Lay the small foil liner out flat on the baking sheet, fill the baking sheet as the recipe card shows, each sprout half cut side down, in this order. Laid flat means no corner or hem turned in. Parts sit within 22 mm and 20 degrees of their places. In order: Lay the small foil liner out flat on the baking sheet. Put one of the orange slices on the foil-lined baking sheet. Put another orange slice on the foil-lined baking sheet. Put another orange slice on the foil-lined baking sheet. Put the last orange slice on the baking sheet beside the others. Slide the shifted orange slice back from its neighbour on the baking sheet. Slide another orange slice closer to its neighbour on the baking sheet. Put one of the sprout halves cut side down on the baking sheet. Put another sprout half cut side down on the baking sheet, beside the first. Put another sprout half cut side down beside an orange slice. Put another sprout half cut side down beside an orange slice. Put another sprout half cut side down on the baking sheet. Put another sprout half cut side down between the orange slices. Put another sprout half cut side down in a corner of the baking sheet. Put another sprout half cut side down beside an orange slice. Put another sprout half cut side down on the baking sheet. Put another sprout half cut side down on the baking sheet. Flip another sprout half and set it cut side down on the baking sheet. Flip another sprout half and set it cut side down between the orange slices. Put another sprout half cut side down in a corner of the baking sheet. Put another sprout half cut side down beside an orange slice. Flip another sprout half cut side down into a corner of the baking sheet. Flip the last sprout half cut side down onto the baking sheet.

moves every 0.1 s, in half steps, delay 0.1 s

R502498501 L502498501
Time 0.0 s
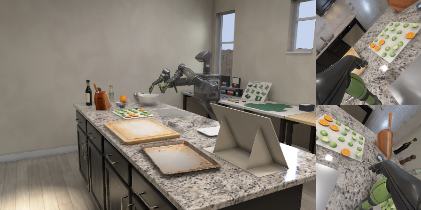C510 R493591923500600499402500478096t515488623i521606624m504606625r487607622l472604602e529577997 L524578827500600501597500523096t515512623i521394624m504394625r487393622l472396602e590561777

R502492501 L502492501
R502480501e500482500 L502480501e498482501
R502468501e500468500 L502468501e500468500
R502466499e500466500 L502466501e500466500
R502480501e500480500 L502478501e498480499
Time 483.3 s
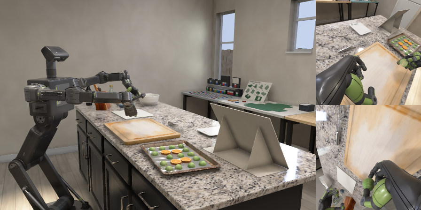C510 R458586698484505599532595501017t517523607i518568608m506544567r490541559l479541553e382555630 L449581747480570432402479507030t516484607i516422607m507457574r490460566l478461559e378548834

R505494451446472463500 L474506512535510486500
R505492451446472463500 L474508512533510484500
R503494453446472465500 L474508512533512484500
R503496453446474465500 L476508511535512484500
R503496451446474465500 L476506511533510484500
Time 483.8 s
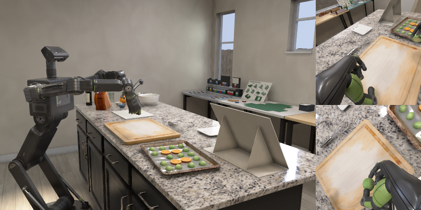C510 R460587683471558576565571471017t517523607i518568608m506544567r490541559l479541553e382542634 L443584752485590459401490513030t516484607i516422607m507457574r490460566l479461559e377545835

R502496448446472465500e482448495 L474508512532510487500
R500498448446472465500 L474510512530510487500
R501498446446474463500 L476508511528508488500
R501500446451476466500 L478508510522506490500
R501502446456476471500t500499500i500496498 L481506507519506493500
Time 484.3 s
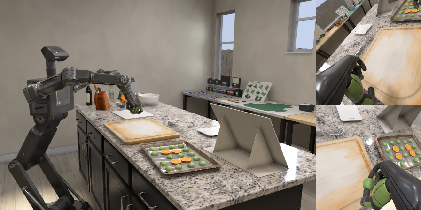C510 R462588668483594530590527465017t517523607i518568608m506544567r490541559l479541553e377528631 L437587757495599488402498520030t516484607i516422607m507457574r490460566l479461559e377544834

R501504452466482476500m500500501l500500501e484488482 L485506506515504494500
R500502463474488482500r500500501e488500480 L487504506511504495500
R499500475485492490500t500501499e495502489 L490502503
L494500502
hold
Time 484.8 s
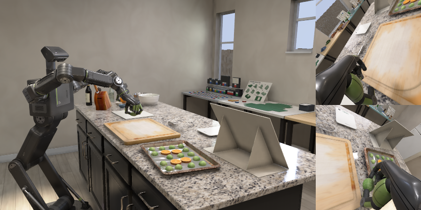C510 R464589655500600500597500476019t517522607i517567608m506544568r490541560l478541554e372524626 L434589759500600500403500524030t516484607i516422607m507457574r490460566l479461559e376544835

hold
hold
L497496497502500499500
hold
R497500497
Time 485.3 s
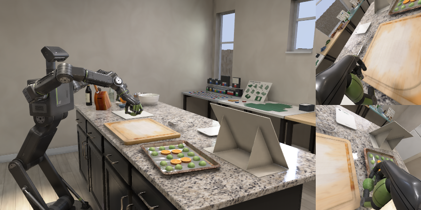C510 R464589655500600500597500476018t517522606i517567608m506544568r490541560l478541554e372524626 L434589759500600500403500524030t516484607i516422607m507457574r490460566l479461559e376544835

hold
hold
hold
B501498500
B505494500
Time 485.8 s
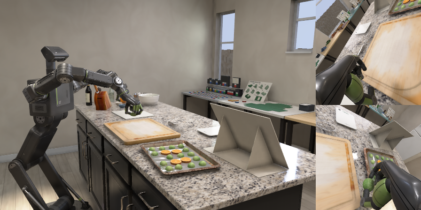C510 R464589655500600500597500476018t517522606i517567608m506544568r490541560l478541554e372524626 L434589759500600500403500524030t516484607i516422607m507457574r490460566l479461559e376544835

L497498497 B512487501
B518479501
B524472501
B529467501
B534462501
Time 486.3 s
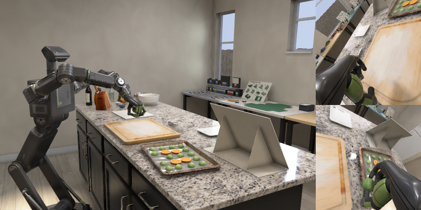C510 R470589644500600500597500476018t517522606i517567608m506544568r490541560l478541554e378525616 L440589748500600500403500524030t516484607i516422607m507457574r490460566l479461559e382544824

B536457501
B540453502
B543450502
R496498495 B544449502
B545448502
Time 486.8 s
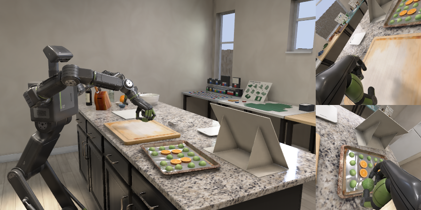C510 R485589615500600500597500477018t517522606i517567608m506544568r490541560l478541554e393524589 L455589719500600500403500523030t516484607i516422607m507457574r490460566l479461559e395544797

B546447502
B545449501
B543450501
B539454501
B536458502
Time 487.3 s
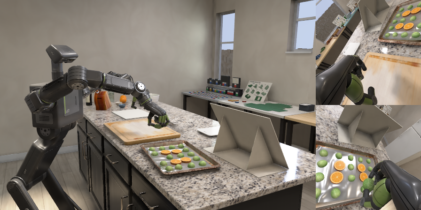C510 R503590583500600500597500478018t517522606i517567608m506544568r490541560l478541554e410524556 L472589687500600500403500523030t516484607i516422607m507457574r490460566l479461559e411544765

B532463502
B527468501
B522475501
B517481501
B511488500
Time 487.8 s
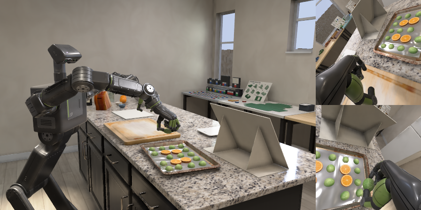C510 R514589562500600500598500478018t517522606i517567608m506544568r490541560l478541554e423524532 L483589666500600501402500522030t516484607i516422607m507457574r490460566l479461559e423544741

hold
hold
hold
hold
hold
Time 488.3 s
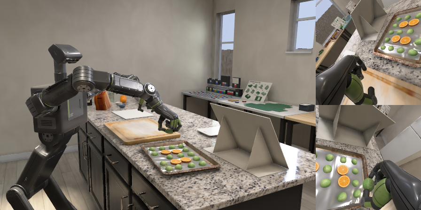C510 R515589562500600500598500478018t517522606i517567608m506544568r490541560l478541554e424524531 L483589666501600500402501522030t516484607i516422607m507457574r490460566l479461559e424544740

hold
hold
hold
hold
hold
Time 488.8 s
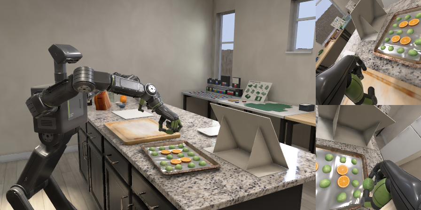C510 R515589561500600500598500478018t517522606i517567608m506544568r490541560l478541554e424524531 L484589665500600500402500522030t516484607i516422607m507457574r490460566l479461559e424544739

R497520497500506500500e508518500
R496544495500516500500e515530500
R495566497500524500500e521538507
R492570502500530500500e524542512
R486574510500536500500e527542521
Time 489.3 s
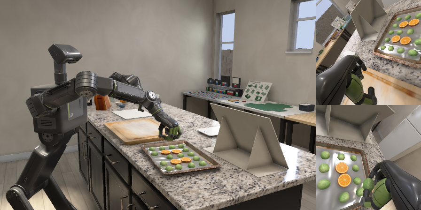C510 R515600561500600500594500465018t517522606i517567608m506544568r490541560l478541554e427529531 L484589665500600500402500522030t516484607i516422607m507457574r490460566l479461559e424544739

R483564519499536498500e526540526
R472552535498536499500e524542526
R465536552500534500500e523540529
R460516565500528500500e522524540
R461504569500520500500
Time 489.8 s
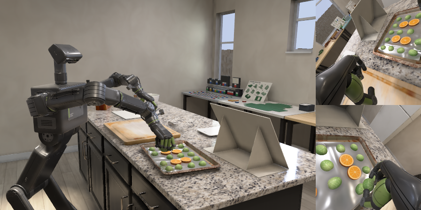C510 R508615571500600500578500437018t517522606i517567608m506544568r490541560l478541554e433540537 L484589665500600500402500522030t516484607i516422607m507457574r490460566l479461559e424544739

R475498557500510500500
R488498539
R497498518
hold
hold
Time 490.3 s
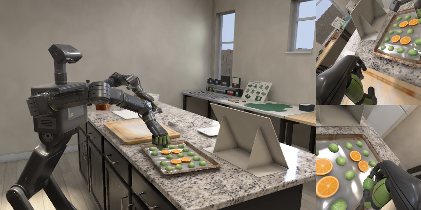C510 R504615582500600500573500432018t517522606i517567608m506544568r490541560l478541554e436541546 L484589665500600500402500522030t516484607i516422607m507457574r490460566l479461559e424544739

hold
R493514498
R489532499
R489550499
R493558498e507554496
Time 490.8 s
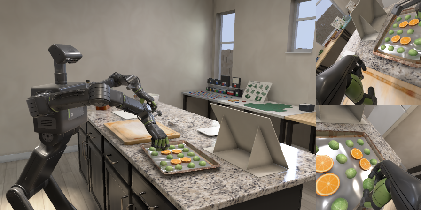C510 R503620582500600500573500432018t517522606i517567608m506544568r490541560l478541554e436542545 L484589665500600500402500522030t516484607i516422607m507457574r490460566l479461559e424544739

R497550497e508554498
R497532497t499501500i501498499
R498514499i500499500
Rt500499500i500501500
Rt500496500i499503500
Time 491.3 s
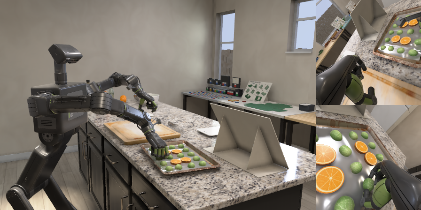C510 R503630582500600500573500432018t516522607i517568608m506544568r490541560l478541554e438551545 L484589665500600500402500522030t516484607i516422607m507457574r490460566l479461559e424544739

Rt498494501i499505500
R498498499t499495500i499507500m500500503r500500502l500499502
Rt500499500m500500505r500498503l501498503
Rt501501499m500500505r500498503l500499504
R498494499m500500504r500499503l501499503
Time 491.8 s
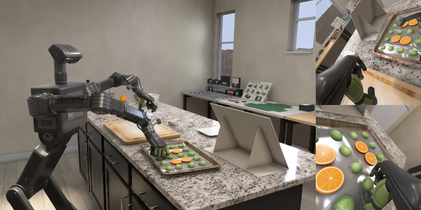C510 R503630582500600500573500432027t516517607i516575608m506544571r490540562l479539557e438551545 L484589665500600500402500522030t516484607i516422607m507457574r490460566l479461559e424544739

R498472499l500500502
R495446497t500498500i500502499
R486422487500498500500r500501502
R476408476500496500500i500502500
R458412456500490500500
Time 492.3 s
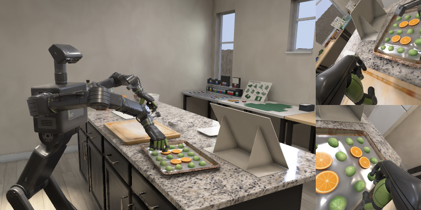C510 R502617580500600500574500433029t516516607i516577607m506544574r490540565l478539559e436545542 L484589665500600500402500522030t516484607i516422607m507457574r490460566l479461559e424544739

R441432440500484500500
R432450428500480500500
R429460425501478502500
R426466423501476502500
R424466424501476502500
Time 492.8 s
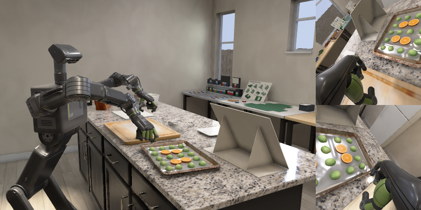C510 R485602563501600500584500446029t516516607i516578608m506544574r490541566l478539559e421533520 L484589665500600500402500522030t516484607i516422607m507457574r490460566l479461559e424544739

R424466422501476502500
R426468421500474500500
R424468422500476500500e380512428
R424466424501478502500e379520441
R432468430501480502500e384530452
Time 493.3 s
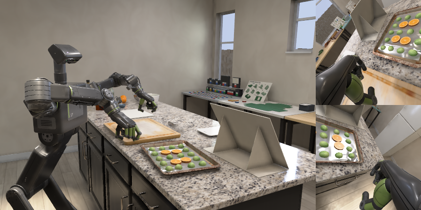C510 R465593542501600500594499466029t516516607i516578608m506544574r490541566l478539559e392533496 L483589665500600500402500522030t516484607i516422607m507457574r490460566l479461559e424544739

R438472435501484502500
R451478452498488501500
R468484468498492501500
R484492486
R495496495
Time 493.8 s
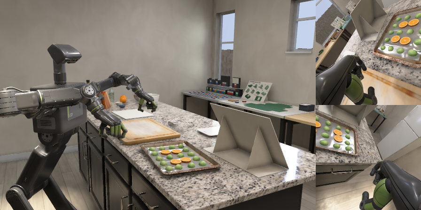C510 R453588528500600500598500478029t516516607i516578608m506544574r490541566l478539559e367542487 L483589665500600500402500522030t516484607i516422607m507457574r490460566l479461559e424544739

hold
hold
hold
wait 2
R499498502
hold
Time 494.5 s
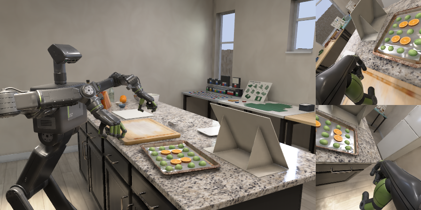C510 R453587528500600500598500478029t516516607i516578608m506544574r490541566l478539559e367542487 L483589665500600500402500522030t516484607i516422607m507457574r490460566l479461559e424544739

hold
hold
hold
hold
hold
